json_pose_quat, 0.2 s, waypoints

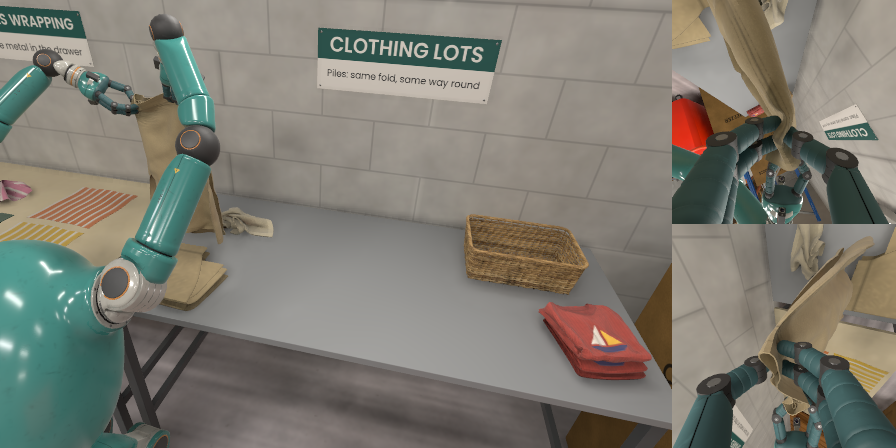R 579 -77 531, 50 33 -80, -85 0 -53, 0, tips 0 -15 145, 12 1 147, -12 0 146. L 580 72 497, 25 -85 -47, 89 0 46, 0, tips 0 5 145, 12 -11 147, -12 -11 146. Base. Camera -439 -762 828, 84 17 -52, 22 -97 4
{"right": {"position": [0.579, -0.077, 0.531], "rotation": [0.306, -0.704, 0.637, -0.077], "gripper": 0.000, "thumb": [0.000, -0.015, 0.145], "index": [0.012, 0.001, 0.147], "middle": [-0.012, 0.000, 0.146]}, "left": {"position": [0.580, 0.072, 0.497], "rotation": [0.480, 0.681, 0.521, -0.183], "gripper": 0.000, "thumb": [0.000, 0.005, 0.145], "index": [0.012, -0.011, 0.147], "middle": [-0.012, -0.011, 0.146]}, "base": [0.000, 0.000, 0.000]}

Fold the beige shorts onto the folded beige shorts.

{"right": {"position": [0.579, -0.077, 0.532], "rotation": [0.306, -0.703, 0.637, -0.077], "thumb": [0.000, 0.012, 0.131], "index": [0.012, -0.020, 0.134], "middle": [-0.012, -0.020, 0.135]}, "left": {"rotation": [0.480, 0.682, 0.521, -0.183], "thumb": [0.000, -0.020, 0.129], "index": [0.012, 0.012, 0.136], "middle": [-0.012, 0.008, 0.137]}}
